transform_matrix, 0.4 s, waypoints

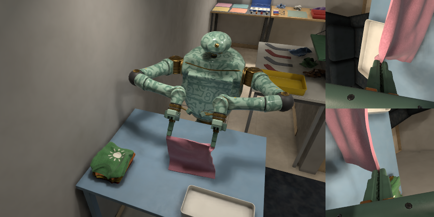R 573 -108 225, 66 0 -75, 75 0 66, 3. L 574 120 224, 66 1 -75, -75 -1 -66, 3. Base. Camera 1433 199 1072, -74 -29 -60, -36 93 -2
right matrix: -0.002 0.751 0.661 0.573 1.000 0.002 0.001 -0.108 -0.001 0.661 -0.751 0.225; gripper: 0.003
left matrix: 0.010 -0.751 0.660 0.574 -1.000 -0.008 0.006 0.120 0.001 -0.660 -0.751 0.224; gripper: 0.003
base: 0.000 0.000 0.000

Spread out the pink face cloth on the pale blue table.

right matrix: -0.002 0.764 0.645 0.543 1.000 0.002 0.000 -0.107 -0.002 0.645 -0.764 0.209; gripper: 0.000
left matrix: 0.009 -0.767 0.641 0.542 -1.000 -0.007 0.007 0.120 -0.001 -0.642 -0.767 0.208; gripper: 0.000
